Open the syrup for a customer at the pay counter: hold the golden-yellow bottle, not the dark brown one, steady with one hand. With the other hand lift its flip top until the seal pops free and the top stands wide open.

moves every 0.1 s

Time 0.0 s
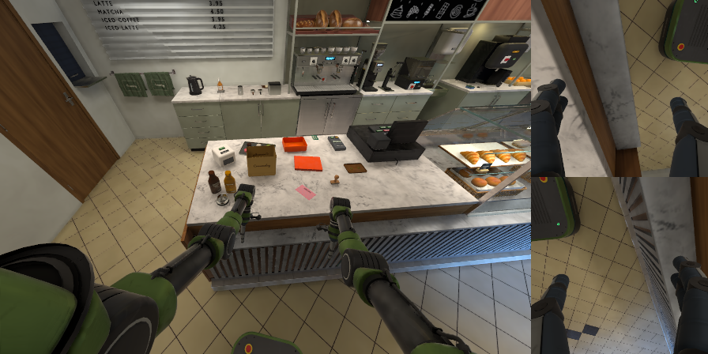C544 R587720359500600500520500598126t500425646i512574647m488574647e574634296 L479720381500600500480500402126t500575645i512426647m488426647e466634318

R500499498t500501500i500499500m500499500 L500499498t500499500i500501500m500501500
R498499501501501501500t500509500i500491500m500491500 L499497502502499498500t500491500i500509500m500509500
R495500505503502503500t500512500i500488500m500488500 L499496509504496496500t500488500i500512500m500512500
R491500510506503506500t500511500i500489500m500489500 L498493518507493492500t500493500i500503500m500503500
R487500514508504509500t500510499i500490499m500490499 L497491525509489488500t500491502i500506501m500506501
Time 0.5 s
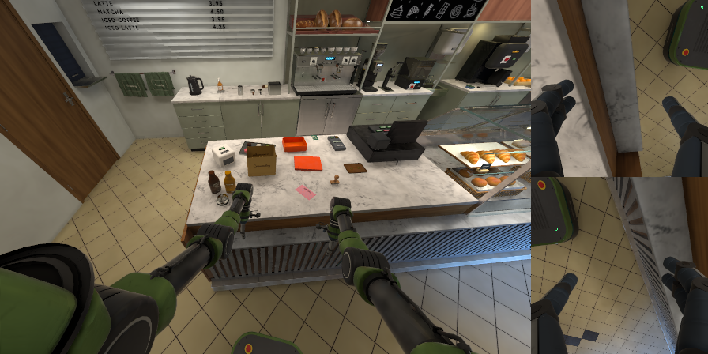C544 R586720361496600504522497597107t500437646i512561647m488561647e575633297 L479719385505600504484505401113t500565646i512435647m488435647e465634319

R484499517509506511500t500511500i500489500m500489500 L495489529511487485500t500497500i500503500m500503500
R483497518509507512500t500511500i500489500m500489500 L494488529512486483500t500490501i500509501m500509501
R482495517509507513500t500512500i500488500m500488500 L493488527511486483500t500479501i500516502m500516502
R483493515508507513500t500511500i500489500m500489500 L492488525511486483500t500498500i500502500m500502500
R483492515508507514500t500511500i500489500m500489500 L492489523511486483500t500508498i500496498m500496498
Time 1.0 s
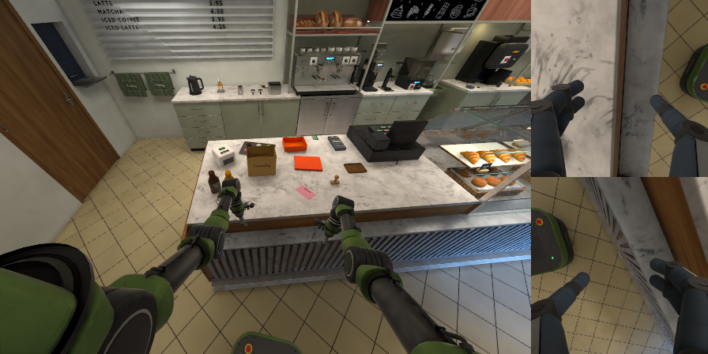C544 R579719369481597516532490594073t500454646i512544647m488544647e576632297 L477715397525594522507521402088t500551647i512446648m488446648e458635318

R483491514508507514500t500511500i500488500m500488500 L491490521511486482500i500492498m500492498
R482490514508507514500t500504500i500497500m500497500 L491489520511486482500
R481489512508507513500t500514497i500489498m500489498 L490489518511486482500
R481488512508507513500t500503500i500498500m500498500 L490490516511485483500
R481487511507507514500t500513497i500489498m500489498 L490491515511485483500
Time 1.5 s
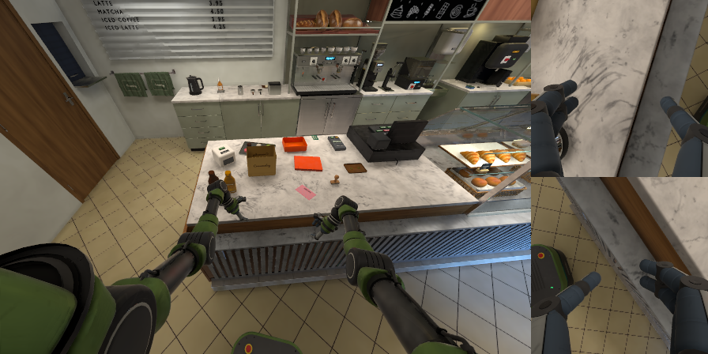C544 R571715375465589529544487589049t500467645i512533646m488533646e577633296 L474711406540581542532530410105t500562645i512440647m488440647e450638314

R481486511507507514500t500497501i500501501m500501501 L491491514511485483500
R482485510507506514500 L491491513511485484500
R481485510508506514500i500504501m500504501 L491492513512484484500
R481484510508506514500 L491493512512484485500
R480485509508506514500 L491493511512484485500
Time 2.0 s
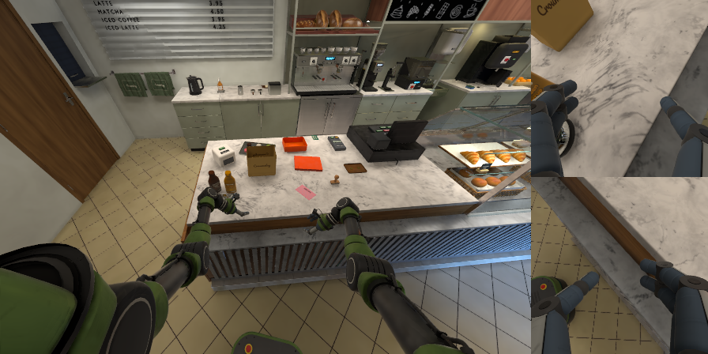C544 R563709381452577542554488584052t500465645i512534647m488534647e578636293 L471708412545563563558533425105t500562645i512440647m488440647e446643308

R481484509508506514500 L492493510512484485500
R481484509508506514500 L492493510512483486500
R481483509508507514500 L492493510512482486500
R480483509508507514500 L492494509511482487500
R480482509508507514500 L492494508511482487500
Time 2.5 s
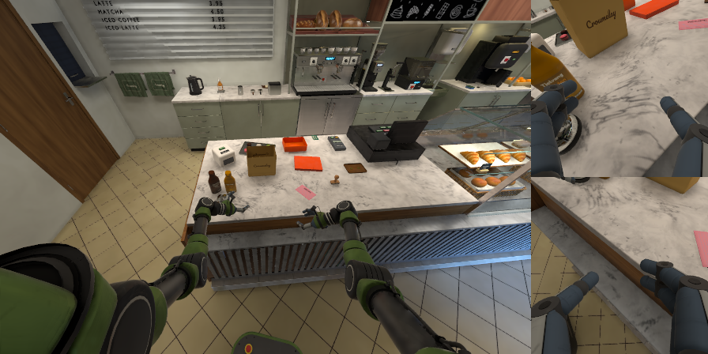C544 R555703386443562554563491577052t500465645i512534647m488534647e577639289 L467705418538544581580529447105t500562645i512440647m488440647e445648301

R480483509507507514500 L492494508512481488500
R480483509507507514500 L492494507512481489500
R480483509507507514500 L491494507511480489500
R480483508508507514500 L491493506511480489500
R481482508507508514500 L491492505510480489500
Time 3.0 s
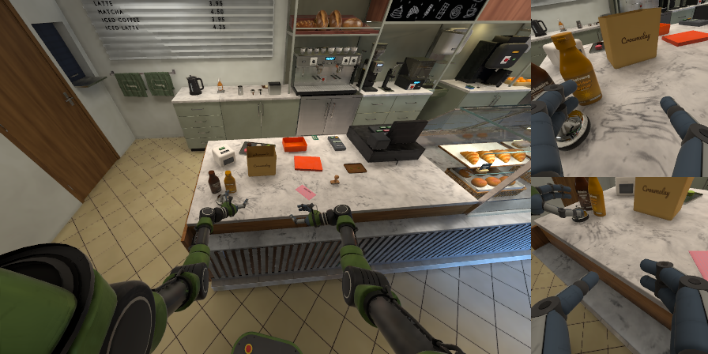C544 R546696390439545565572496570052t500465645i512534647m488534647e574642286 L463702422520525595594521475105t500562645i512440647m488440647e447652294

R481482508507508513500 L491492504510480490500
R481482508507508513500 L491492504509480490500
R481482508507508513500 L490492504509479490500
R481482507507507513500 L491492503508480490500
R482483506506507512500 L491491503507481491500
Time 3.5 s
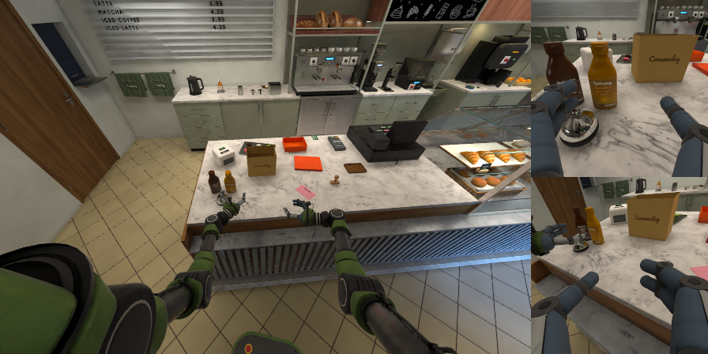C544 R538688395440527575579504561052t500465645i512534647m488534647e571645283 L459699424495512599600508505105t500562645i512440647m488440647e450654290

R485485505506506510500 L493492501505484492500
R488488503505504508500 L495493501504488493500
R492492501503503506500 L497495500503492495500
hold
L500497499501498499500
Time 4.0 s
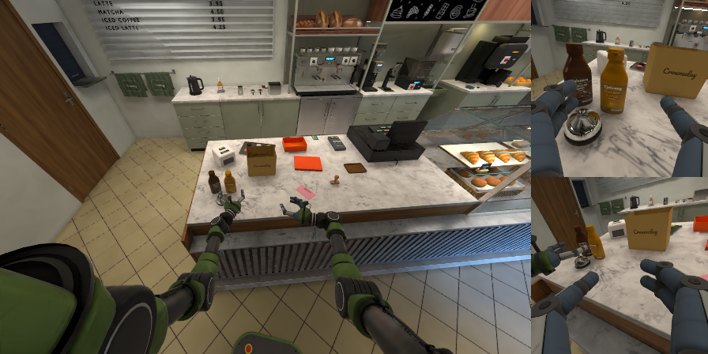C544 R535685396442518580582509557052t500465645i512534647m488534647e569646281 L457697425481509598598500519105t500562645i512440647m488440647e452654289

R500498499
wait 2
L500499499
hold
R500498498
R500498497
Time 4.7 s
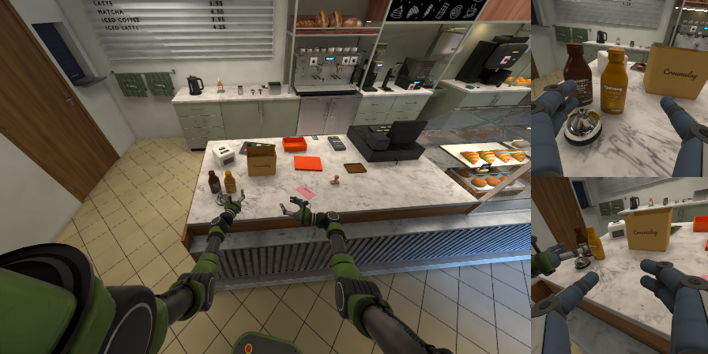C544 R535684396442518580582509557052t500465645i512534647m488534647e569646281 L457697425481508598598500519105t500562645i512440647m488440647e452654289

hold
hold
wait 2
R500498499
L500498499
Re500504501 Le500505499
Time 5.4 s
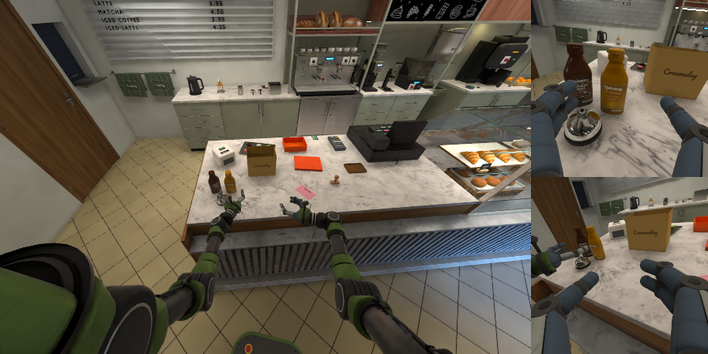C544 R535684396442518580582509557052t500465645i512534647m488534647e569646281 L457697425481508598598500519105t500562645i512440647m488440647e452654289

Re500508500 Le500509497
Re500513498 Le500513495
Re500515498 Le500515495
Re500517497 Le500517494
Re500520497 Le500520494
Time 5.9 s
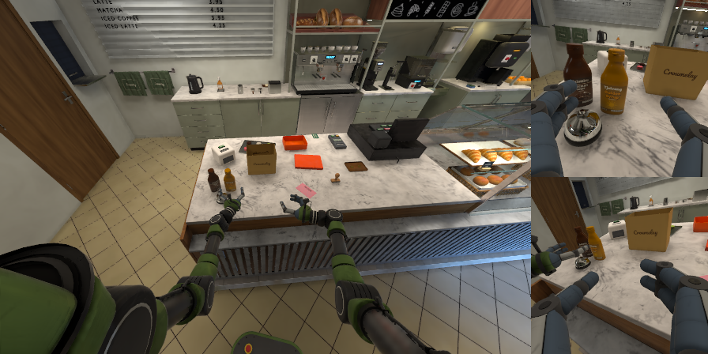C544 R535679396442518580581509557052t500465645i512534647m488534647e568647279 L457692425481509598598500519105t500562645i512440647m488440647e452654287

Re500522497 L500498498e500523493
Re500524497 Le500525493
Re500526497 Le500526493
R500498499e500527498 Le500528494
Re500528498 Le500529495
